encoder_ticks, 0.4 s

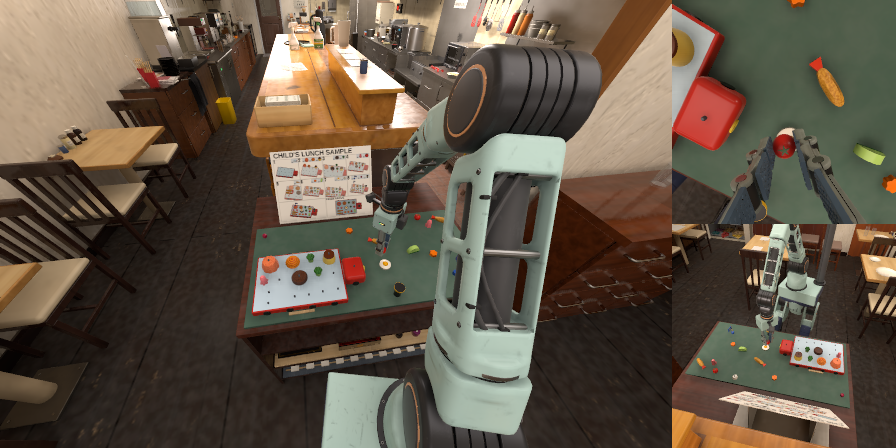R joints 2 32 7 109 -6 40 -51, 495 24 104, 0 0 -100, 86 -51 0, 26. Torso joints 369. Base. Camera 1 141 707, 70 6 -71, 8 -100 0
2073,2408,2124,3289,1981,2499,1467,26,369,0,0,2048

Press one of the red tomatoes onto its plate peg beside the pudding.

1959,2377,2154,3352,1962,2472,1546,0,369,0,0,2048
